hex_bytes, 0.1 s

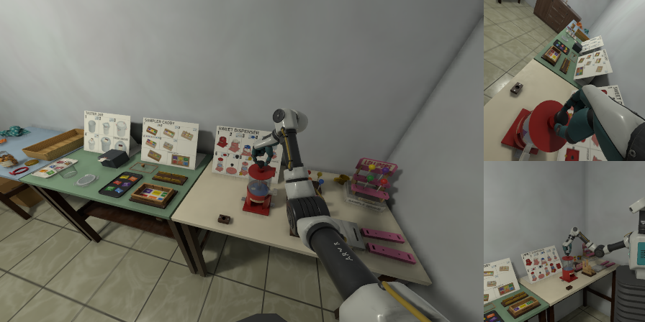R 84 417 563, 0 100 0, -94 0 33, 15, tips 16 24 124, 15 64 125, 7 45 62, -10 42 56, -22 41 51. Base. Camera 681, 0 59 81, 100 -1 0

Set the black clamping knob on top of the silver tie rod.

8027F77F3800800800FEA800800800800800800800800800800800800800800800800800800
